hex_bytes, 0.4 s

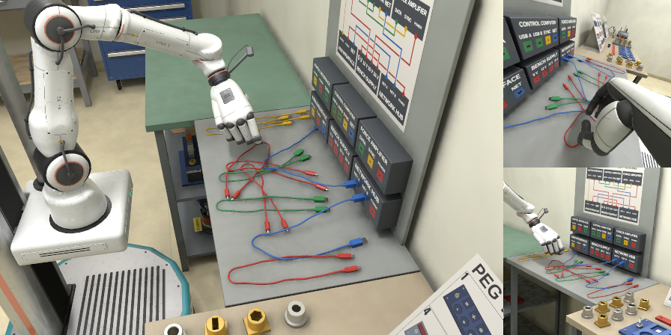R -1 720 1047, 38 92 7, 18 0 -98, 4, tips 24 48 154, 25 85 157, 9 62 105, -14 57 94, -30 55 85. Base. Camera 775, -2 62 78, 100 3 0

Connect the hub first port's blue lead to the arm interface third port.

9ED7898C894C7F3512F8A800800800800800800800800800800800800800800800800800800
